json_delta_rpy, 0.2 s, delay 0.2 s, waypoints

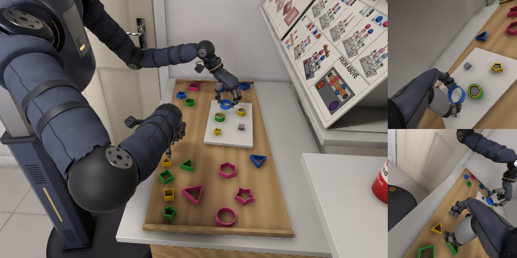R 338 -104 77, 1 0 -100, 11 99 0, 43, tips 15 18 125, 24 75 125, 7 75 125, -10 41 66, -22 40 59. L 583 134 83, 0 1 -100, -85 52 0, 41, tips 15 -17 124, 24 -73 125, 7 -72 125, -10 -41 58, -21 -41 52. Base. Camera 336 -756 660, 10 78 -62, 99 -13 0

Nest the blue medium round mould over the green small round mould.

{"right": {"position": {"x": -11.3, "y": -7.9, "z": -13.1}, "rotation": {"roll": 0.0, "pitch": 0.1, "yaw": 1.3}, "grip": 0.45, "thumb": {"thumb_x": 0.2, "thumb_y": -0.2, "thumb_z": 0.0}, "index": {"index_x": -0.1, "index_y": -0.8, "index_z": 0.0}, "middle": {"middle_x": 0.1, "middle_y": -0.8, "middle_z": 0.0}, "ring": {"ring_x": 0.0, "ring_y": 0.0, "ring_z": 0.1}, "little": {"little_x": 0.1, "little_y": 0.0, "little_z": 0.1}}, "left": {"position": {"x": -30.3, "y": -34.1, "z": -10.4}, "rotation": {"roll": -0.1, "pitch": 0.4, "yaw": -6.1}, "grip": 0.28, "thumb": {"thumb_x": 1.2, "thumb_y": -12.0, "thumb_z": -2.0}, "index": {"index_x": -0.8, "index_y": 7.3, "index_z": -1.9}, "middle": {"middle_x": -0.1, "middle_y": 4.5, "middle_z": -1.8}, "ring": {"ring_x": -0.9, "ring_y": -1.6, "ring_z": -1.6}, "little": {"little_x": 0.3, "little_y": 0.0, "little_z": -0.1}}, "base": {"forward": 0.0, "left": 0.0, "turn_left": 0.1}}
